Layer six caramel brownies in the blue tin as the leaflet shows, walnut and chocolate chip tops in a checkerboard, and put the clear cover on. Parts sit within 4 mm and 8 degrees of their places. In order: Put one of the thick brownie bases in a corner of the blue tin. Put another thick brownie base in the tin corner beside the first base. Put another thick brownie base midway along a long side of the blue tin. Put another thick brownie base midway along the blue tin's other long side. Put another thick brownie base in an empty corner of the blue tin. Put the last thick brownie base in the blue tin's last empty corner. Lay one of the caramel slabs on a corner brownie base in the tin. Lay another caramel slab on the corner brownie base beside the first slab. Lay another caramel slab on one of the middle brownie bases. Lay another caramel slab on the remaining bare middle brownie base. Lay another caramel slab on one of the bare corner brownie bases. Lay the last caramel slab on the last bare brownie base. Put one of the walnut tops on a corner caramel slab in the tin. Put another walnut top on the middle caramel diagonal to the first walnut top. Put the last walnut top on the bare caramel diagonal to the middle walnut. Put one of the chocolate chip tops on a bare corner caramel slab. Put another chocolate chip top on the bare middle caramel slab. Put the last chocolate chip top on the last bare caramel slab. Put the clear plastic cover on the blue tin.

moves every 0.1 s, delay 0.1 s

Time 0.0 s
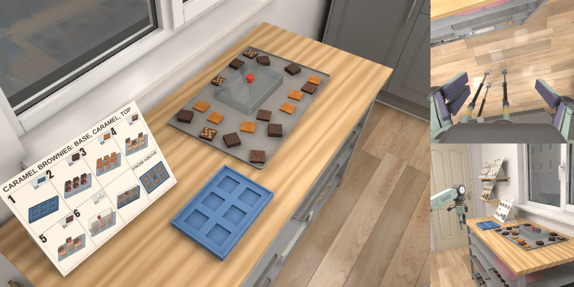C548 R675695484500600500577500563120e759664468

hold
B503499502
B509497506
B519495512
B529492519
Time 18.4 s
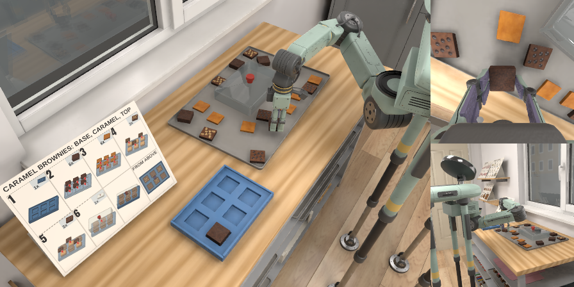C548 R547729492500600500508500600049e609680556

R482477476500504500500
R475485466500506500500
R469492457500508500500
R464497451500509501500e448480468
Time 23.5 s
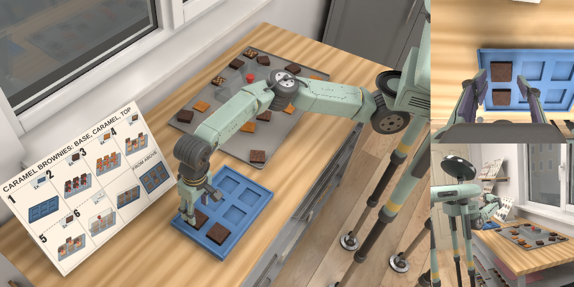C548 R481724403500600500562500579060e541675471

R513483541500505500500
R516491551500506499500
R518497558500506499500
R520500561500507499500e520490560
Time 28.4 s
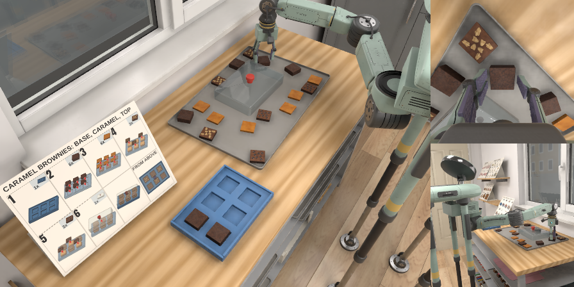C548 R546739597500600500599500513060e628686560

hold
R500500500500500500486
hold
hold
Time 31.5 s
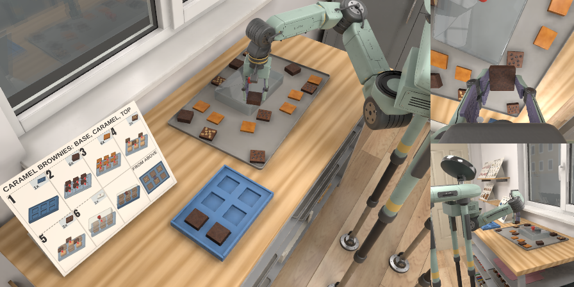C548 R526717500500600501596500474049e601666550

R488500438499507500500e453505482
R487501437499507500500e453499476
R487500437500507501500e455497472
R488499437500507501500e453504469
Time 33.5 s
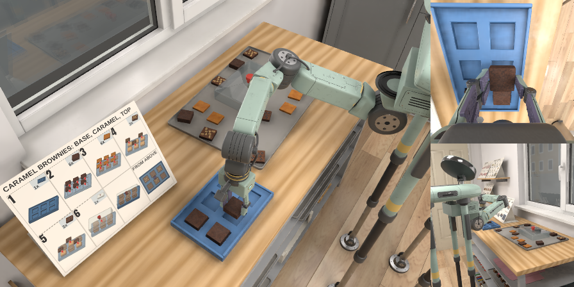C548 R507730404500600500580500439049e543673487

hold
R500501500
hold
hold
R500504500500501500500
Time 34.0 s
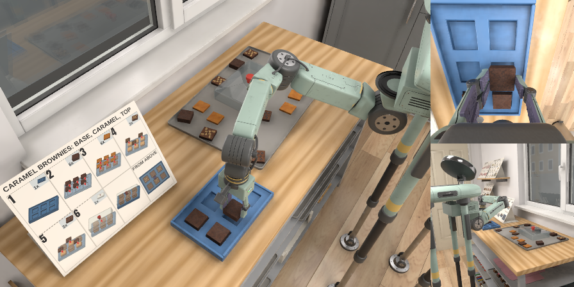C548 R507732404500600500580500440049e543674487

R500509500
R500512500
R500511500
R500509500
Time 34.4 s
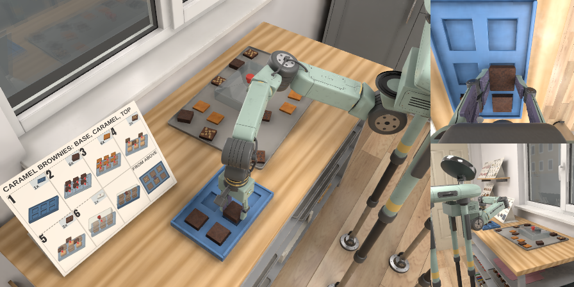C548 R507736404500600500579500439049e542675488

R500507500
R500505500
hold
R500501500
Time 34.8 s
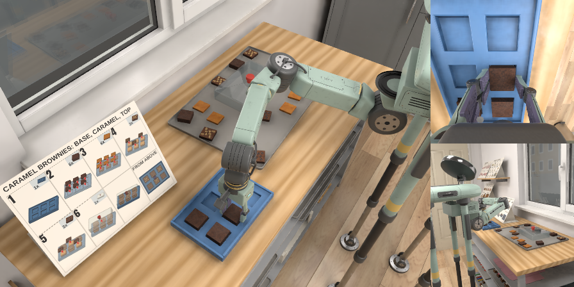C548 R507738404500600500579500439049e542676488

hold
hold
R500501500500500500514
R500501500500500500510
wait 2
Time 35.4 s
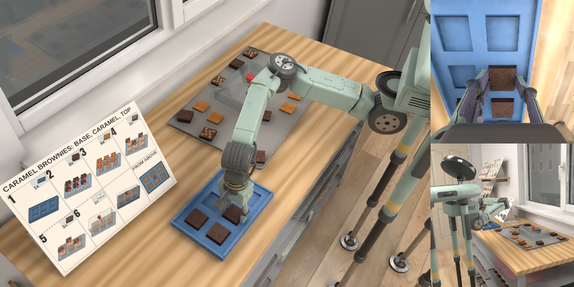C548 R507739404500600500579500439058e542677488

hold
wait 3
R500496500
R501491500
R501484500
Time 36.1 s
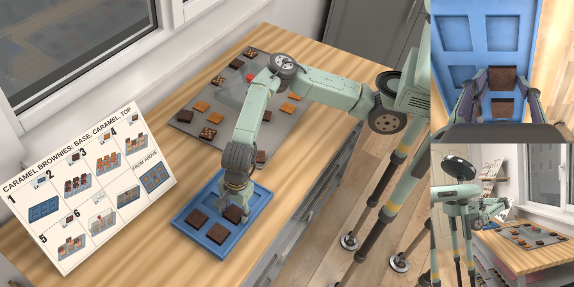C548 R507738404500600500579500439060e542676488

R501479501
R502477508
R505478516500501500500
R511483529500502500500
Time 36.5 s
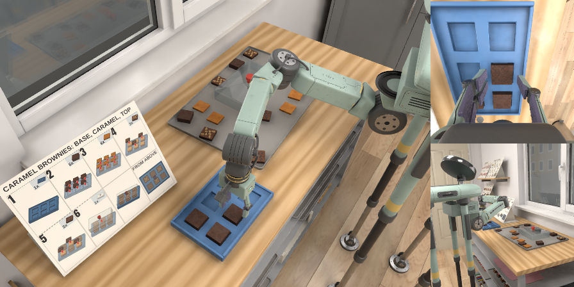C548 R508729406500600500579500439060e544671491

R516488541500502500500
R520494553500502500500
R522498559500503500500
R523500563501503499500
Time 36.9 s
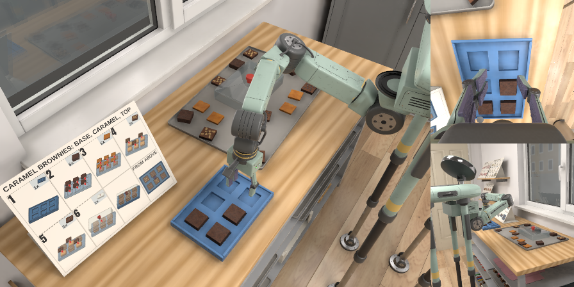C548 R515725425499600500577501436060e553668511

R524500564501503499500
R525500564500503499500
R525500563500503499500e544508551
R524500564500503499500
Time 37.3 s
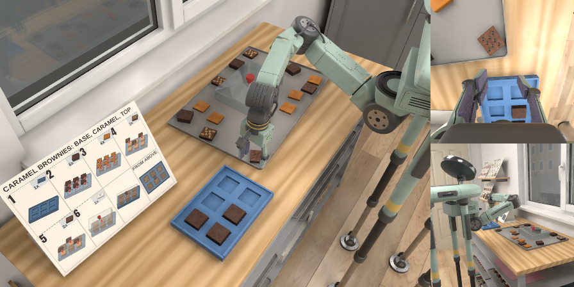C548 R525724451499600500574501433060e571669534

R524501565501503499500
R524501563501503499500
R524500563
R523500563500502499500
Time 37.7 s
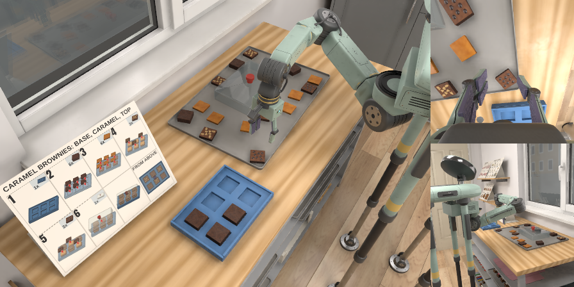C548 R537724481499600500571501430060e595674550

R523501563500503499500
R524501563501503499500
R524500564501503499500e563501509
R524500564501503499500e562498504
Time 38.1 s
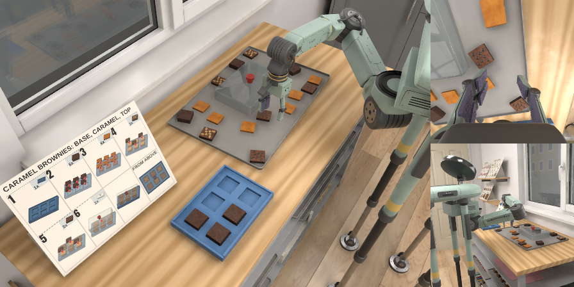C548 R546725504499600500569500427060e621679558

R524499564501503500500e557501500
R524500564500503500500e555496495
R523501562500503499500e547496493
R524500564501503499500
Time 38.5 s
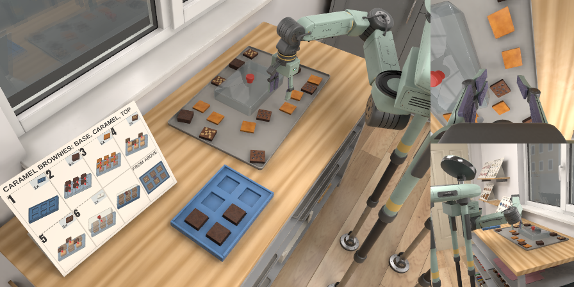C548 R556724530499600499565500424060e644678556

R524500564501503500500e534506493
R524500564501503500500e530495490
R524500563501503500500e524492490
R522500560501503500500
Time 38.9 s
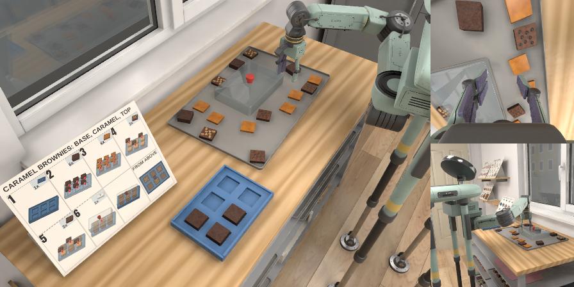C548 R567724557500600499562500422060e657678553

R521501557
R517503547501502500500
R513506536
R507510521
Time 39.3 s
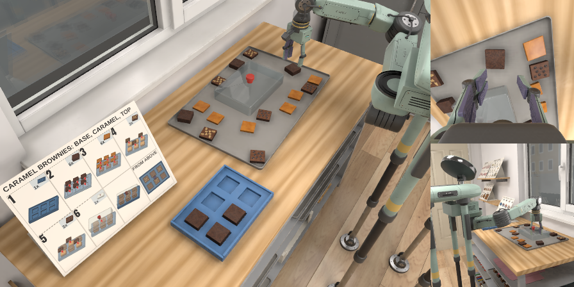C548 R575725578499600499560500420060e660680552

R503513510
R500513503
R500512501
R499508500500501500500
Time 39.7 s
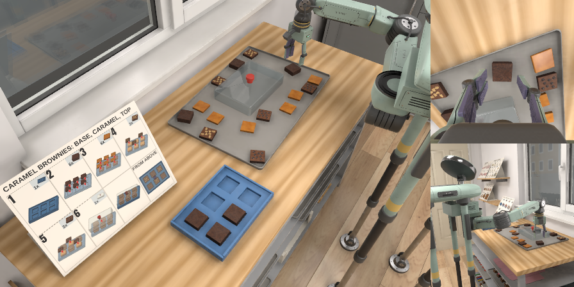C548 R576730583500600500560500420060e661683552

R500505500
hold
hold
hold
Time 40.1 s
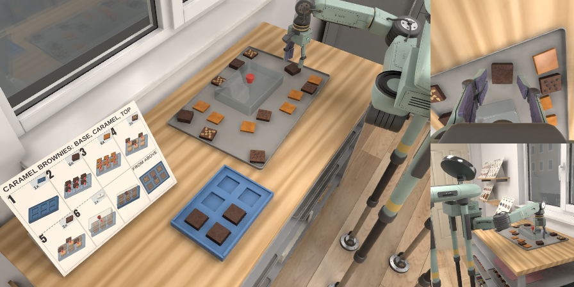C548 R577732583500600500559500419060e661684552

R499505499
R498510499500500499500
R499513499
R499513499
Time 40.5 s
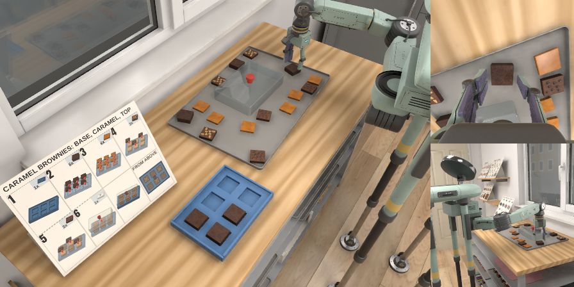C548 R576735582501600500559500419060e661685553

R500512499
R500509500
R500505501
hold
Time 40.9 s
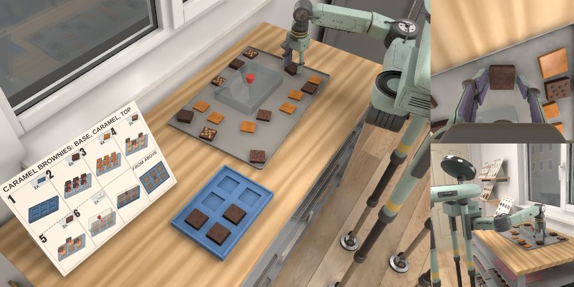C548 R576739582500600500559500419060e661687553

R500501500
R500501500500500500486
hold
hold
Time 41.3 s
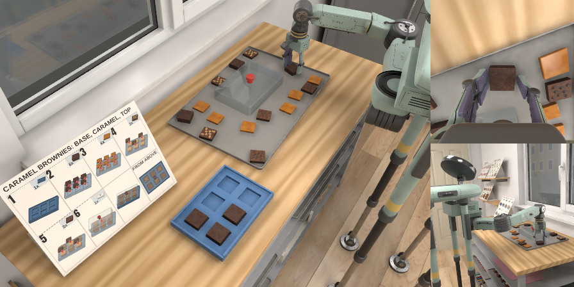C548 R576739582500600500559500419054e661687553

hold
hold
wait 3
R500494500
R500488500
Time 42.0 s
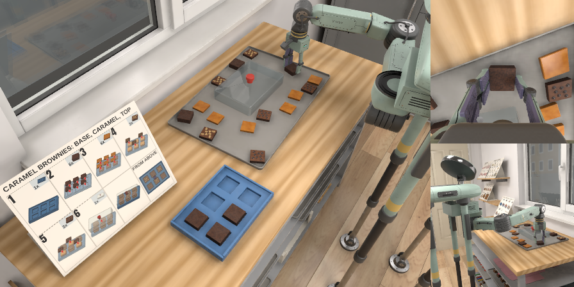C548 R576739582500600500559500419049e661686553

R500480499
R499474498
R496471493
R493472485500499500500
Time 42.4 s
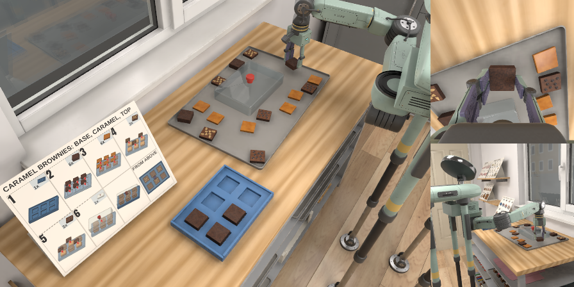C548 R575729581500600500559500419049e660681552

R486478472
R480484461500498500500
R475492451500497500500
R473497446499497500500
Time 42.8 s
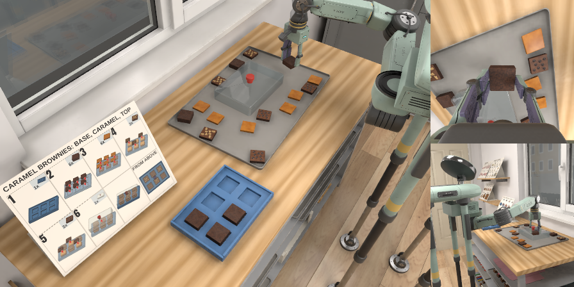C548 R566722563500600501562501421049e656676553

R472500443499497500500
R471500442499497501500
R469500440499497501500
R470500441499497500500
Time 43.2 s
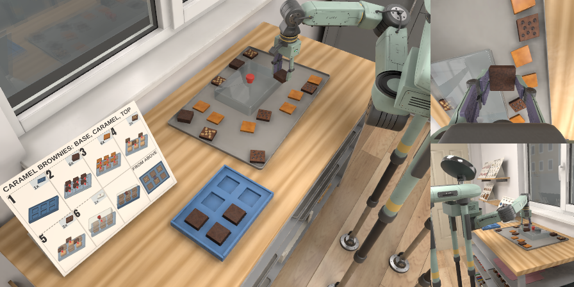C548 R555722541500600501564500424049e644672555

R471500442499497500500
R471500442500497500500
R470500442
R470500442499498501500e445503498
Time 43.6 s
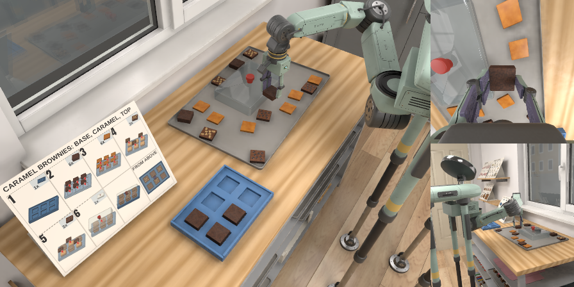C548 R543722517501600501567500426049e624667554

R470500441499497501500e442506495
R470501441499496501500e442500488
R470500442500497500500e441498482
R470499440499497501500e437508479
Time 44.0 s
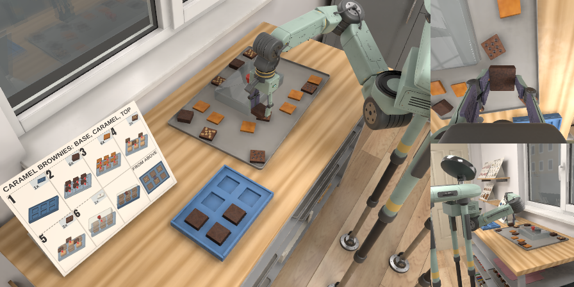C548 R530722492501600501571500429049e599667550

R470500442499497501500e441507475
R471501442500497501500e445500468
R470500441500497500500
R470500441
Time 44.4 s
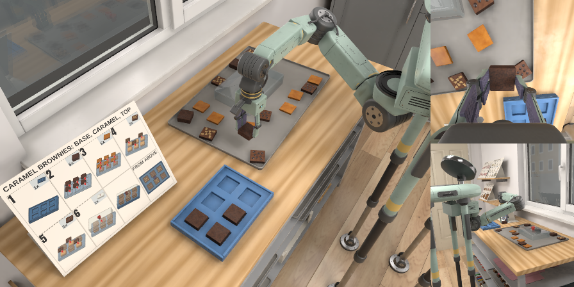C548 R518722467501600501574500432049e575668536

R470500442499497501500
R471500443
R470500442500497501500
R470500443500497501500
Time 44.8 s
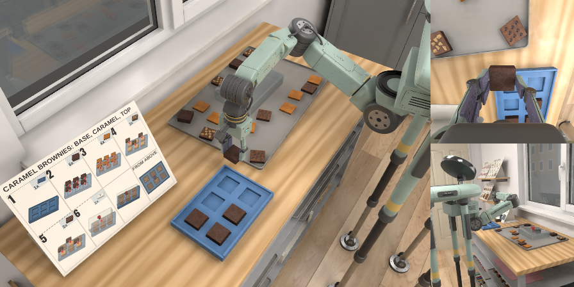C548 R505722443501600500576499435049e557668516

R471500444500497501500
R473500449499497502500
R478503458
R482508468499499501500
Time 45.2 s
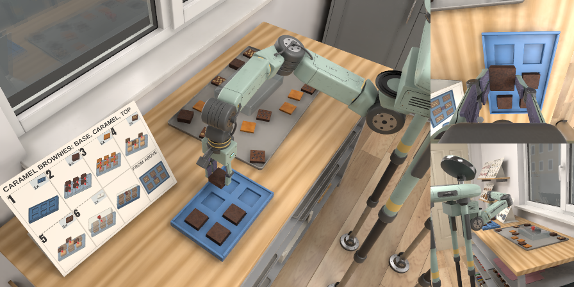C548 R494722421501600500579500438049e546670495

R489513482500499501500
R494517491
R497516498
R499514500
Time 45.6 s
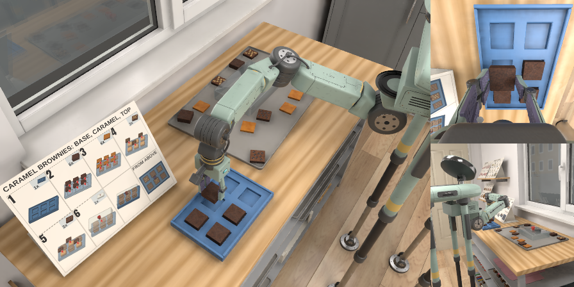C548 R491729416500600500579500439049e543673489

R500510501
R500506501
R500502501
hold
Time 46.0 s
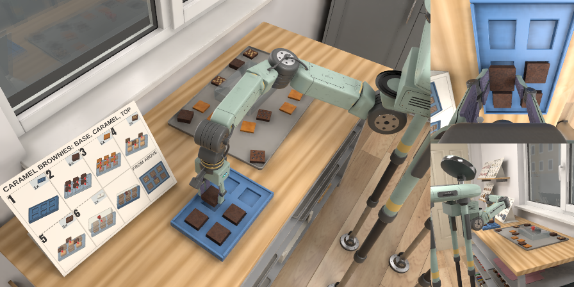C548 R491732416500600500579500439049e543674490

hold
hold
R500504500
R500509500
R500513501500500499500
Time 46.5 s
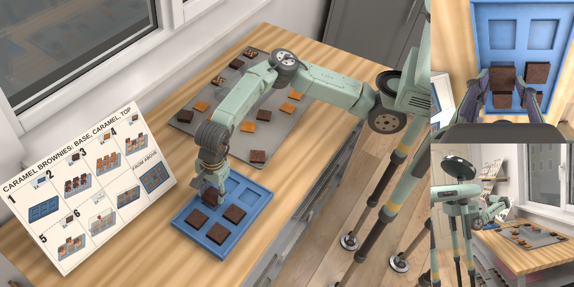C548 R491733416500600500579501439049e543675490

R500513500
R500510500
R500507500
R500504500
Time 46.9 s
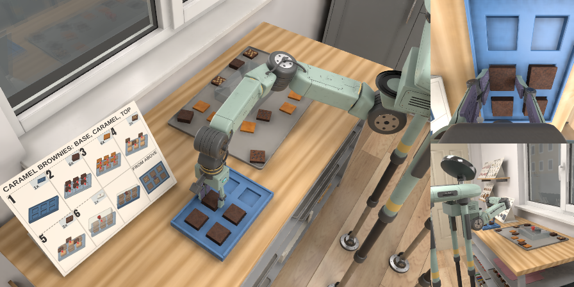C548 R491738416501600500579500439049e542677491

R500503500
hold
hold
R500501500500500500514
R500501500500500500510
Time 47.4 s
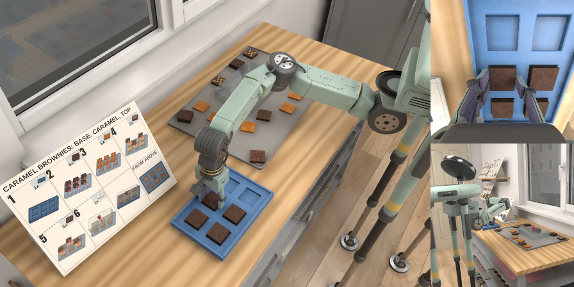C548 R491738416501600500579500439049e542678491

hold
hold
hold
hold
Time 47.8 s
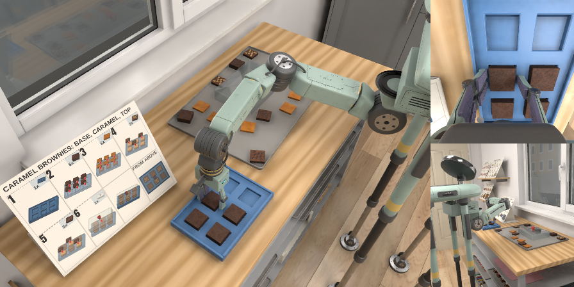C548 R491739416501600500579500439060e542678491

R500495500
R500490500500500501500
R500484501
R500480502
R498477507500499500500
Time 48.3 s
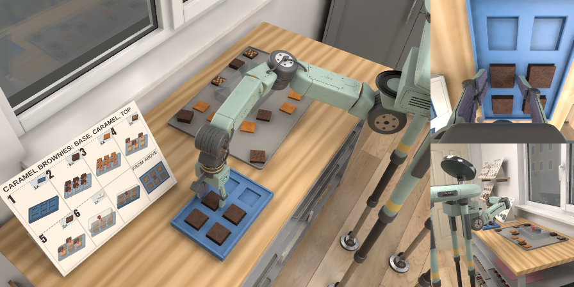C548 R491734416499600500579501439060e543675491

R495477515500498500500
R492482528500497500500
R490489539500495499500
R486494550500494499500
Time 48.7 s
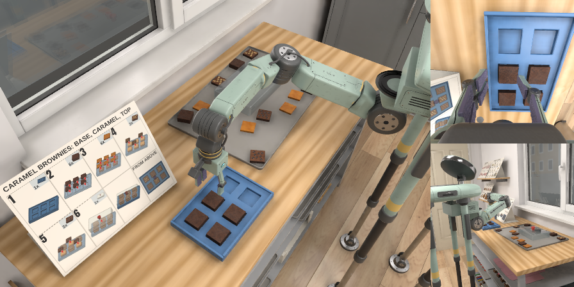C548 R489725425499600500581501442060e546672497

R484498556500493500500
R484500558500493500500
R483500560500493500500
R483500561500492500500
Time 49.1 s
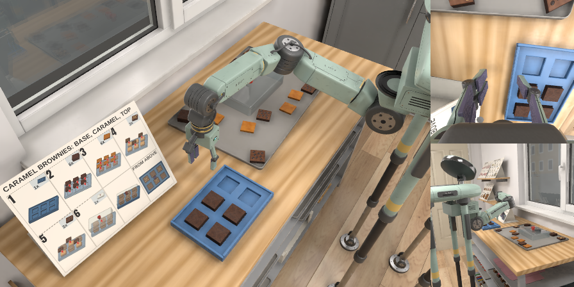C548 R482724448500600500587500450060e550673510

R484501559501492500500
R483500561501493500500
R484500560501493500500
R484500560500493500500
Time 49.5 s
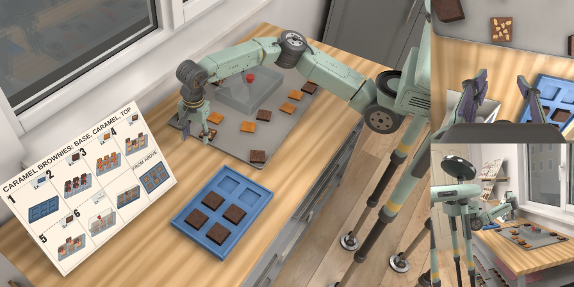C548 R475724477500600500592500461060e555675518

R484501559500493500500
R484501558501493500500
R485501553501493501500
R487502542501494501500
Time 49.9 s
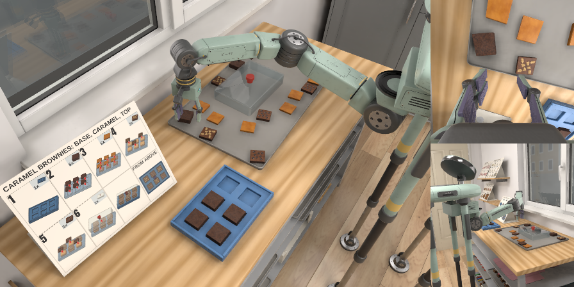C548 R469725498500600499595499470060e556678521

R490506533501496500500
R494510519501498500500
R497513509
R499512503
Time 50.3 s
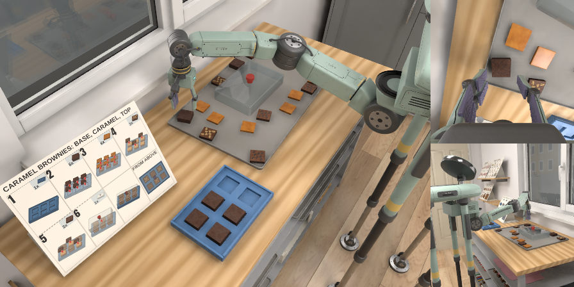C548 R466728510500600500597500475060e555680520

R500511500
R500508500
R500505500
hold
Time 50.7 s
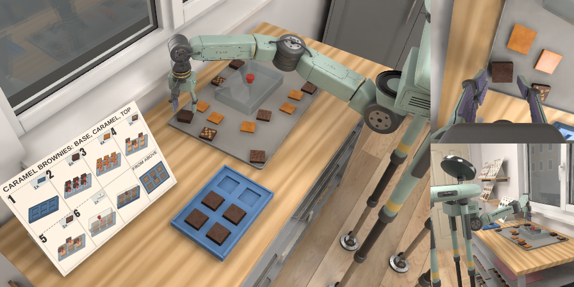C548 R466732511500600500597500475060e555682521

R500500500500499500500
R500500500
hold
hold
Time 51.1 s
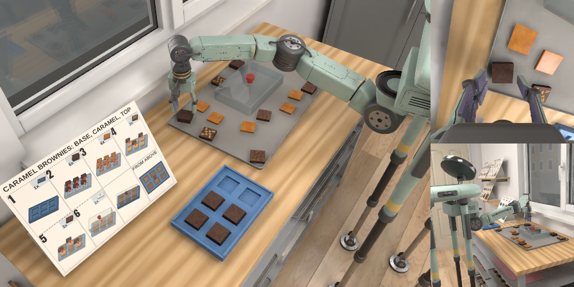C548 R466732511500600500597500476060e555682521

hold
R500504501500501500500
R501509501
R501513501499501500500
R500512501
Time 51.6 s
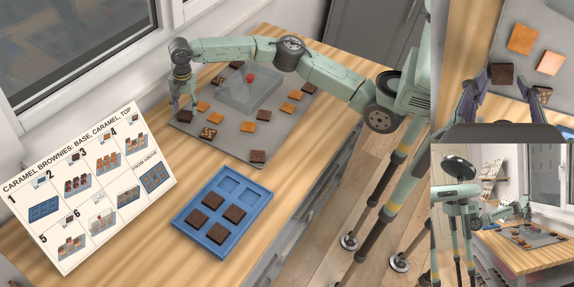C548 R466735511500600500597500474060e555683522

R500511501
R500508500
R500505500
hold
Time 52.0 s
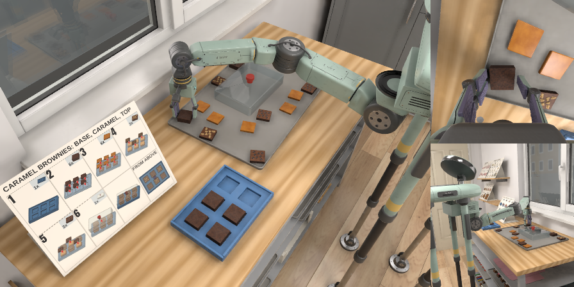C548 R466739511500600499597500474060e555685523

R500501500
R500501500500500500486
hold
hold
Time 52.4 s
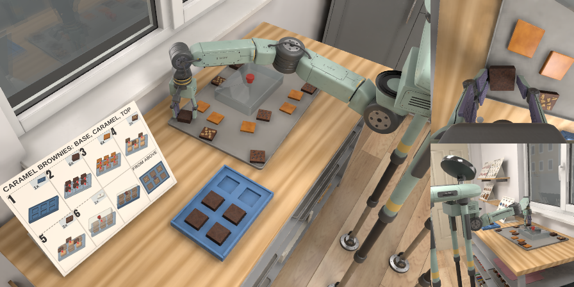C548 R466739511500600499597500474052e555685523

hold
hold
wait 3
R500494500
R500488500501500500500
